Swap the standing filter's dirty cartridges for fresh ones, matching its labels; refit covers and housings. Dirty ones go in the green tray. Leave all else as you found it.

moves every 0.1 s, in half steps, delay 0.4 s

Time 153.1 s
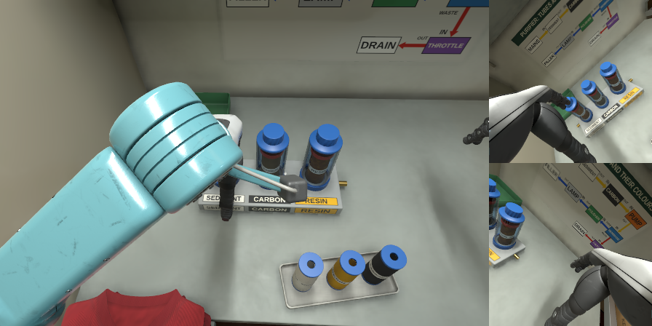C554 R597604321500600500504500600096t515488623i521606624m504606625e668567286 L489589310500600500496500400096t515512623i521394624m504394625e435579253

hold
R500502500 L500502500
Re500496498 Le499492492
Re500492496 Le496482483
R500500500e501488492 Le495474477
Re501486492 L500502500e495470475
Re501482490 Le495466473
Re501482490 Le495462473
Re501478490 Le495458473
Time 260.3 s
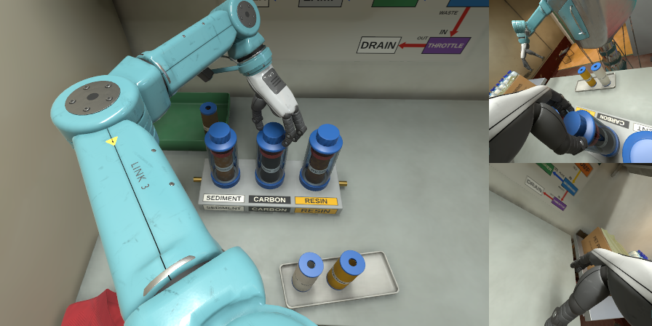C554 R625604285500600500554500584096t515488623i521606624m504606625e666557215 L509615352499600500415499553051t515486624i521420626m504420625e454563309

L500498500500412498500
L500500498500416498500
L502500498500418500500
L502498500500418500500
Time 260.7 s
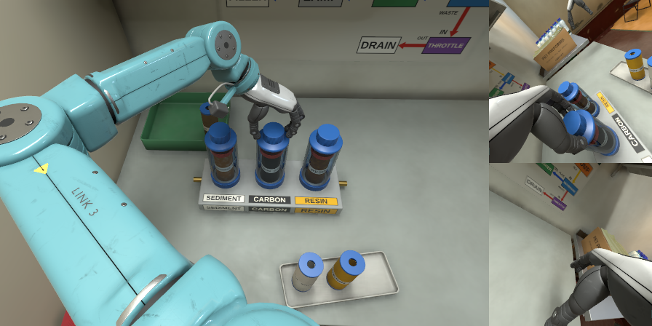C554 R625604285500600500554500584096t515488623i521606624m504606625e666557215 L509615352499600500402499480051t515486625i521420626m504420625e440559296

L502498502500414498500
L500500502500406498500
L500500502500398500500
L502498502502396500500e555526559
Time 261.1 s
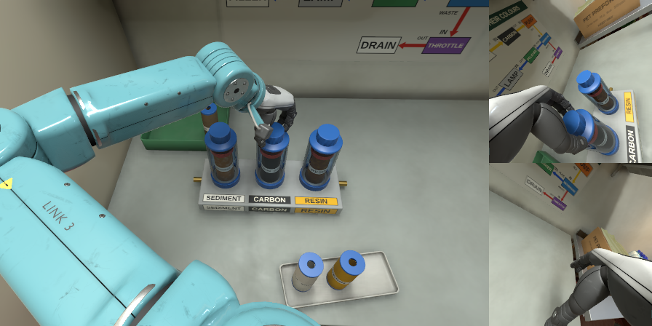C554 R625604285500600500554500584096t515488623i521606624m504606625e666557215 L509615352499600500427499432051t515486625i521420626m504420625e436557291

L502498502502396500500
L500500502500396500500
L500502500498404502500t500494500i500505500m501504501e574522554
L500502500498420502500
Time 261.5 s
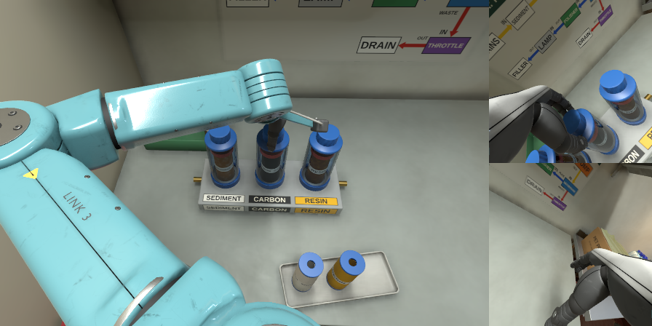C554 R625604285500600500554500584096t515488623i521606624m504606625e666557215 L509615352500600499484499401051t515486625i521420626m504420625e441560297

L500500500500444502500i500506500m500505500
L500500500500472502500t500499500i500502500m500501500
L500500498500502500500t500491499i500506499m500503499
L500500500500534500500t501479495i500514497m500507498
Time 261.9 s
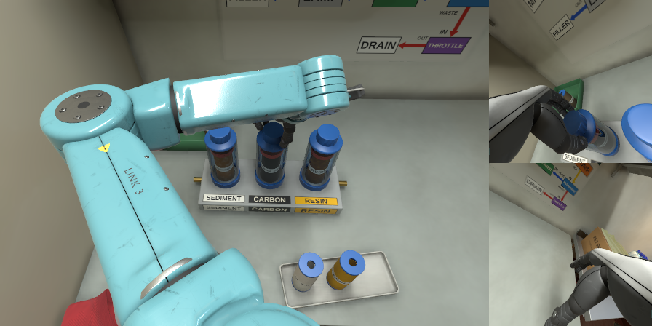C554 R625604285500600500554500584096t515488623i521606624m504606625e666557215 L510615352501600500556500417050t515486625i521421626m504420625e455565310

L500502500500564500500t502471491i499520494m500510497
L500502500500586500500t502476493i499518495m500507498
L498500500500598500500t502481495i500514497m500505499
L500500500500602500500t501484496i500512497m500503499
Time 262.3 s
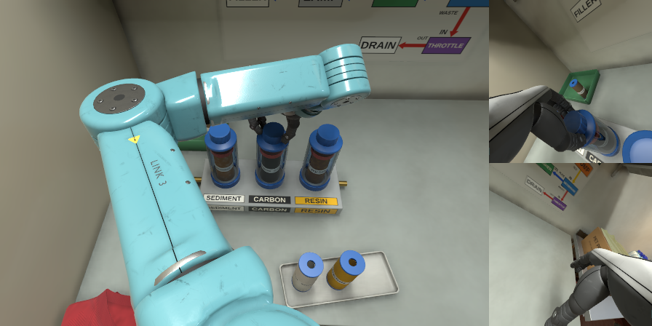C554 R625604285500600500554500584096t515488623i521606624m504606625e666557215 L510615352500600500579500438040t515480625i521426626m504425625e461567313

L500500500500604500500t501486497i500510498m500502499
L500500500498604500500t500488498i500509499m500501500
L500500500500600500500t501490498i500509499
L500502500500590498500
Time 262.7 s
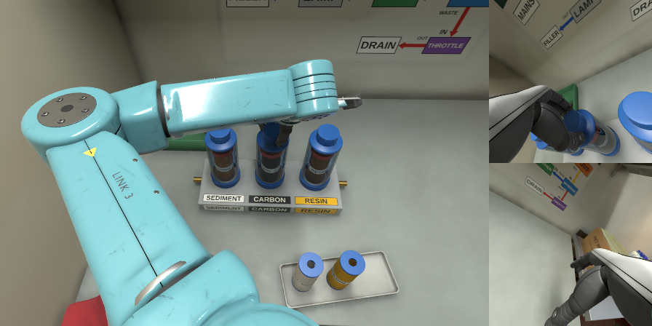C554 R625604285500600500554500584096t515488623i521606624m504606625e666557215 L510615352500600500533500405036t515478624i521427625m504428625e448563304

L500502500500584498500t501491498
L500500500500582500500i500509498
L502500500500580500500i500508498
L502502500500582500500
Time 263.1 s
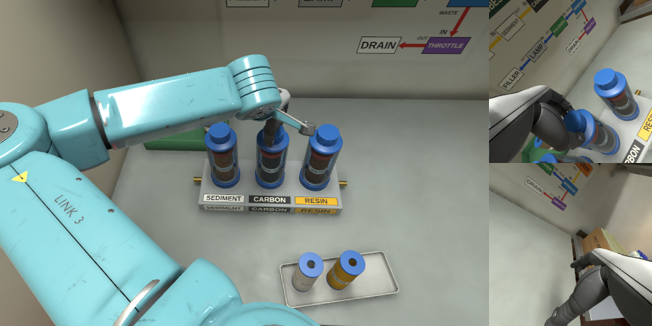C554 R625604285500600500554500584096t515488623i521606624m504606625e666557215 L509615352499600500459499409037t515478624i521426626m504427625e437557293

L500500498500590500500t500489498i500509498
L500500498500598500500t500486497i499510498m501502499
L502500498500602500500t501486497i499511498m501503499e555518557
L502500498500604500500t501484497i499513498m500505499
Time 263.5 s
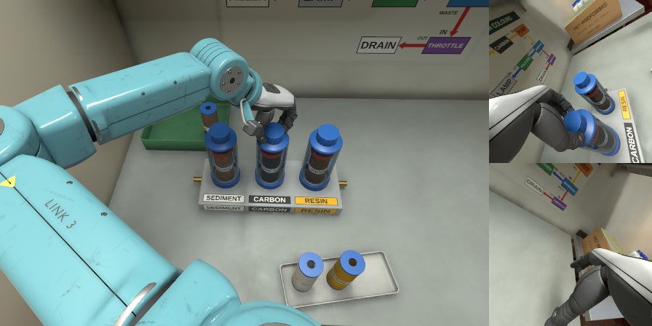C554 R625604285500600500554500584096t515488623i521606624m504606625e666557215 L509615352500600500415500448037t515479624i521426625m504427625e437557292

L502500498502604500500m500505499
L500500498500604502500
L500502498500604502500t502485497i500510498m500503499
L500502500500598502500t501490499i500507499m500502500
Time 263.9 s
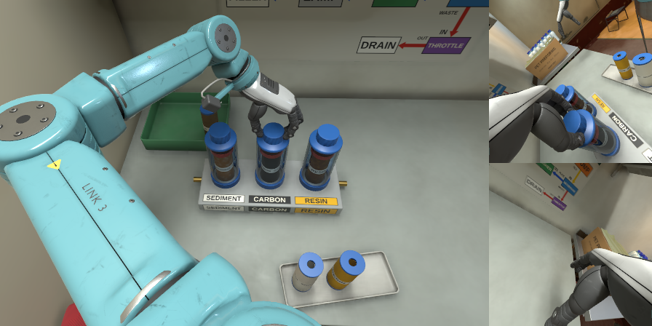C554 R625604285500600500554500584096t515488623i521606624m504606625e666557215 L509615352500600500401500514037t514478624i521426625m504427625e445561302

L500500498502582502500t500498500i500501500m500501500
L500500498502562502500t499500500i500499500m500499500
L500502500502534502500t500501500i500498500m500498500
Li500498500m500497500
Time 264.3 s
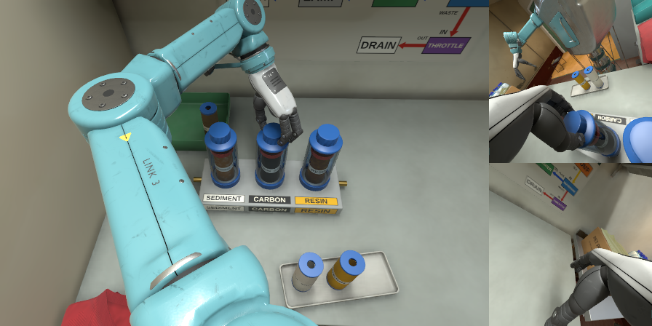C554 R625604285500600500554500584096t515488623i521606624m504606625e666557215 L509615352501600500438501578036t514479624i520428625m504428625e462565314

Lt500501500i500497500m500497500
Lt500505500i500495500m500494500
L500500500
L500500500500500500500
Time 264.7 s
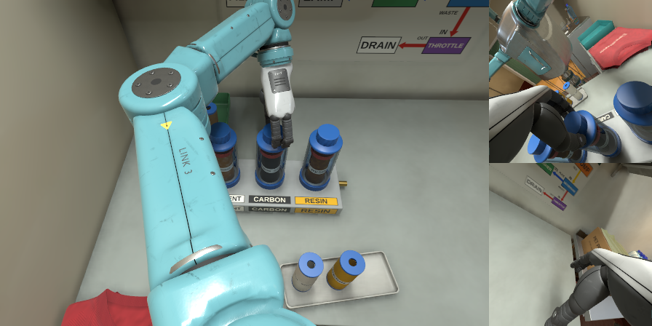C554 R625604285500600500554500584096t515488623i521606624m504606625e666557215 L510615352501600500478501598040t515482625i521426626m504428625e472565318

L500500500500496500500t500501500
L500500500500474500500e483492494
L498500500500450500500
L498500500500424500500
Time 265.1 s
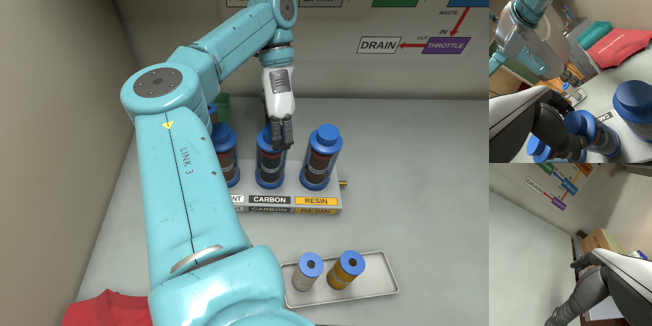C554 R625604285500600500554500584096t515488623i521606624m504606625e666557215 L510616352500600500479500598047t515485625i521422626m504423625e472565318

L500500500500406500500
L500500500500398498500
L498500500500398498500
L498498500500398498500
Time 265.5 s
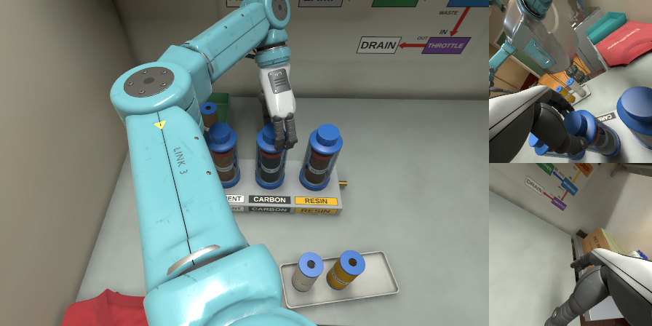C554 R625604285500600500554500584096t515488623i521606624m504606625e666557215 L510615352500600500467500594051t515487625i521421626m504421625e469564317

L500498500500398498500
L500500500500398498500
L500500500500402498500
L502498500500410498500
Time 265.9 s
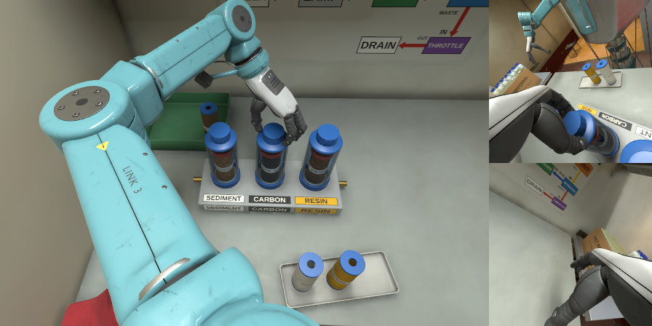C554 R625604285500600500554500584096t515488623i521606624m504606625e666557215 L509616352499600500410499544051t515487625i521421626m504421625e452563307

L502498498500416498500
L502500498500420500500
L500500498500420500500
L500500502500418500500
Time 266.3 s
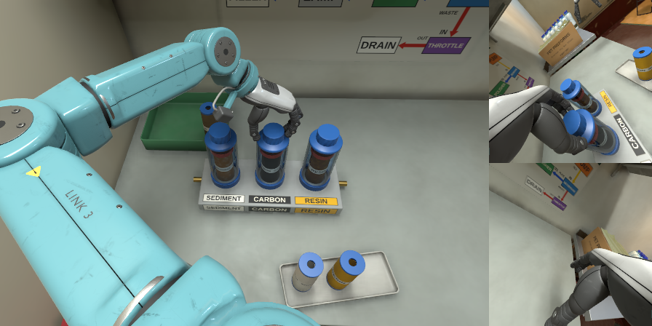C554 R625604285500600500554500584096t515488623i521606624m504606625e666557215 L509616352499600500402499480051t515487625i521421626m504421625e439558295

L500498502500410498500
L502500502500402498500
L502500502502396500500e549524557
L500500502502396500500
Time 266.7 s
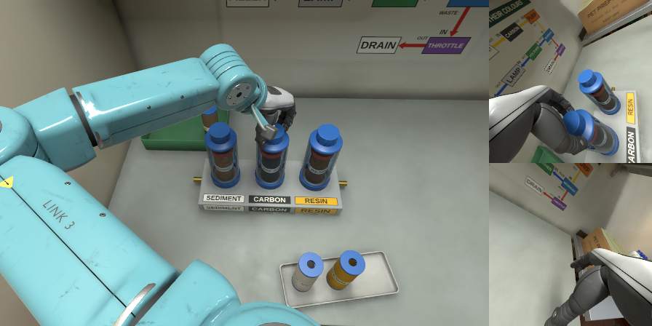C554 R625604285500600500554500584096t515488623i521606624m504606625e666557215 L509616351499600500436499423051t515487625i521421626m504421625e436556291

L500496504500396500500
L500502500498398502500t500498500i501502500m500501500
L500502500498410502500t500492500i501507500m500507500
L500502498500428502500t500487500i500512500m500512500
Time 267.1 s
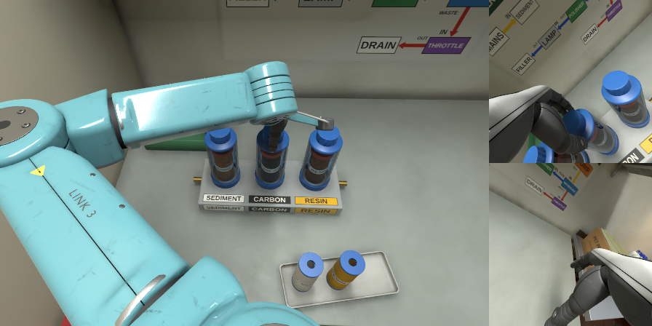C554 R625604285500600500554500584096t515488623i521606624m504606625e666557215 L510616352500600499501499400051t515487625i521421626m504421625e442560299

L500500498500456502500t500488500i500513500m500512501
Lt500501500i500500499
Lt502485496i499510497m501503498
L502502498498500500500t504467489i499521493m501508495
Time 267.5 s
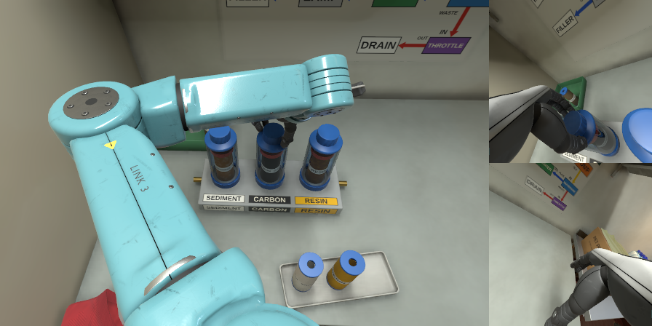C554 R625604285500600500554500584096t515488623i521606624m504606625e666557215 L510615352501600500567500425046t515484625i521423626m504423625e457565310

Lt506453479i499531489m501514493
L500500500500502500500i498532488
L500500500500522500500t506455480i497533488m500516494
L500500500500550500500
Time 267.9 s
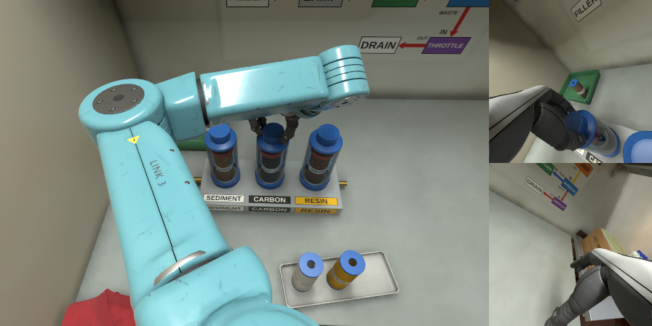C554 R625604285500600500554500584096t515488623i521606624m504606625e666557215 L509615352500600501580501440037t515480625i522427625m504430626e461567313

L498500500500580500500
L500502500500600500500
L500502500500610500500t501455479i504535487
L500502500500612500500
